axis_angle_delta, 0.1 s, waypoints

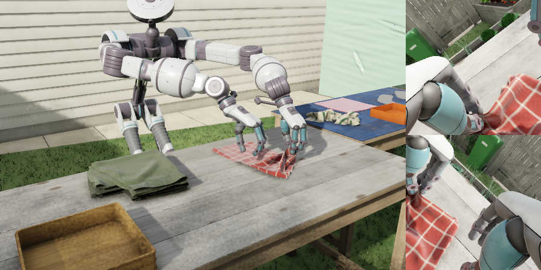R 1038 -28 897, 10 1 -99, 94 32 10, 41, tips 22 27 153, 30 88 154, 6 88 155. L 1073 155 867, 9 1 -100, -99 8 -9, 0, tips 23 -45 154, 31 -64 155, 7 -60 154. Base. Camera 2004 -803 1383, -81 48 -33, 52 86 -2

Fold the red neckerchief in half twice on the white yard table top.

right position: 0.0 0.0 -0.1; rotation: 0.15 -0.99 0.00 0.5; gripper: 4.1; thumb: 0.0 -0.1 0.0; index: 0.0 0.1 0.0; middle: 0.0 0.0 0.0
left position: 0.7 0.3 -0.1; rotation: 0.05 -0.64 -0.77 0.8; thumb: 0.2 -3.2 -1.4; index: -0.2 2.4 -1.1; middle: 0.0 0.8 -0.5
base: 0.0 0.0 0.0
